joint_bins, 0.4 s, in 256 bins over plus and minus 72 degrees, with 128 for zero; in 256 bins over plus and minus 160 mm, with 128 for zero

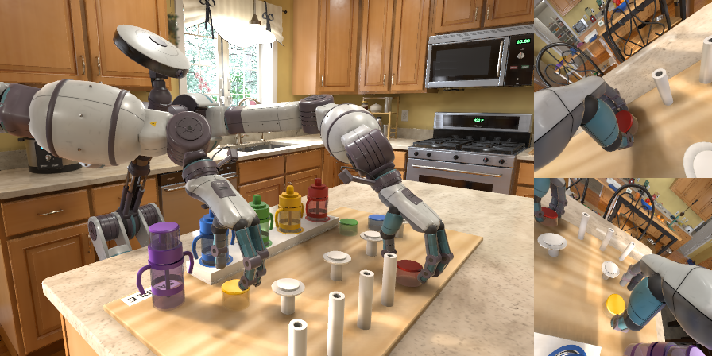R joints 141 55 -116 111 63 -64 73, 778 -265 83, 0 -1 -100, 99 -16 0, 71, tips 21 12 153, 34 103 155, 9 104 154. L joints 126 20 -106 67 70 -56 57, 983 31 43, 0 0 -100, -100 1 0, 46, tips 22 -21 153, 34 -88 155, 9 -88 154. Torso joints 405. Base. Camera 1218 -667 373, -65 73 -21, 74 67 0

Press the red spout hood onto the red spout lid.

128 128 128 128 128 128 128 152 128 128 128 128 128 128 128 128 128 129 128 127 129 129 128 128 59 130 103 121 127 141 125 127 141 124 130 128 128 128
